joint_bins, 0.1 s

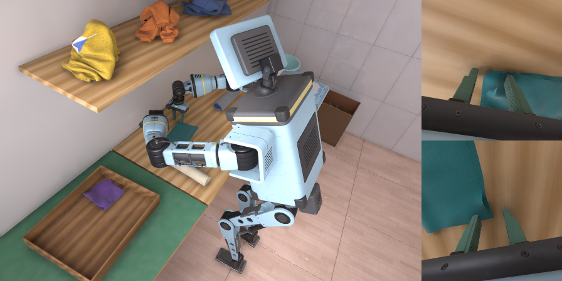R joints 100 14 -87 56 -101 80 124, 613 -116 23, -4 3 -100, 99 14 -4, 37. L joints 100 24 -91 76 78 -77 57, 567 125 20, -1 -4 -100, 7 -100 4, 45. Torso joints 399. Base. Camera -138 975 1149, 31 -65 -69, -85 -51 10

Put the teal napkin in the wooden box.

130 128 129 127 129 130 127 90 129 130 129 131 129 126 129 108 128 128 128 128
